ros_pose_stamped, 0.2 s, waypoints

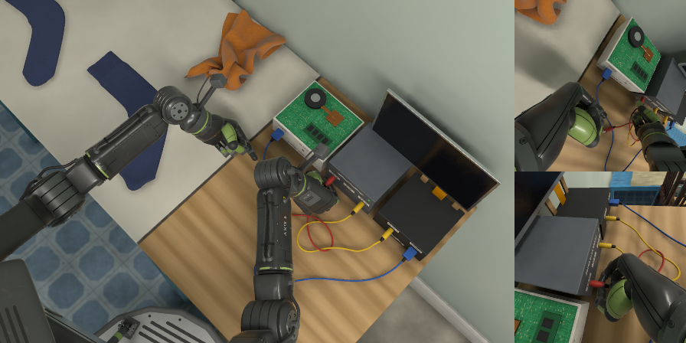R 625 -197 24, 65 4 -76, -34 -88 -34, 0, tips 15 37 104, 18 55 110, 6 45 63, -10 43 55, -22 42 50. L 577 -27 88, -25 -90 -36, -63 -14 77, 0, tips 21 -44 80, 17 -48 125, 6 -44 74, -10 -40 66, -22 -39 59. Base. Camera 144 -269 1294, 32 17 -93, 48 -88 0
right_pose: {position: {x: 0.6250, y: -0.1968, z: 0.0239}, orientation: {x: -0.910, y: 0.226, z: -0.331, w: 0.105}}
right_gripper: {position: 0.0000}
right_thumb: {thumb_x: 0.0147, thumb_y: 0.0369, thumb_z: 0.1038}
right_index: {index_x: 0.0184, index_y: 0.0554, index_z: 0.1098}
right_middle: {middle_x: 0.0064, middle_y: 0.0454, middle_z: 0.0627}
right_ring: {ring_x: -0.0100, ring_y: 0.0433, ring_z: 0.0554}
right_little: {little_x: -0.0223, little_y: 0.0417, little_z: 0.0503}
left_pose: {position: {x: 0.5768, y: -0.0266, z: 0.0883}, orientation: {x: 0.748, y: -0.350, z: 0.095, w: 0.556}}
left_gripper: {position: 0.0000}
left_thumb: {thumb_x: 0.0211, thumb_y: -0.0444, thumb_z: 0.0800}
left_index: {index_x: 0.0173, index_y: -0.0483, index_z: 0.1247}
left_middle: {middle_x: 0.0058, middle_y: -0.0435, middle_z: 0.0742}
left_ring: {ring_x: -0.0103, ring_y: -0.0404, ring_z: 0.0660}
left_little: {little_x: -0.0223, little_y: -0.0391, little_z: 0.0594}
base: {forward: 0.0000, left: 0.0000, turn_left: 0.000}

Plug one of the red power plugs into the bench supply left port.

right_pose: {position: {x: 0.6341, y: -0.1973, z: 0.0287}, orientation: {x: -0.909, y: 0.222, z: -0.336, w: 0.108}}
right_thumb: {thumb_x: 0.0203, thumb_y: 0.0567, thumb_z: 0.0916}
right_index: {index_x: 0.0248, index_y: 0.0289, index_z: 0.0885}
right_middle: {middle_x: 0.0064, middle_y: 0.0453, middle_z: 0.0628}
right_ring: {ring_x: -0.0108, ring_y: 0.0440, ring_z: 0.0553}
right_little: {little_x: -0.0220, little_y: 0.0418, little_z: 0.0504}
left_pose: {position: {x: 0.5782, y: -0.0269, z: 0.0877}, orientation: {x: 0.748, y: -0.350, z: 0.094, w: 0.556}}
left_thumb: {thumb_x: 0.0211, thumb_y: -0.0445, thumb_z: 0.0800}
left_index: {index_x: 0.0173, index_y: -0.0483, index_z: 0.1251}
left_middle: {middle_x: 0.0058, middle_y: -0.0435, middle_z: 0.0741}
left_ring: {ring_x: -0.0103, ring_y: -0.0404, ring_z: 0.0659}
left_little: {little_x: -0.0216, little_y: -0.0391, little_z: 0.0595}
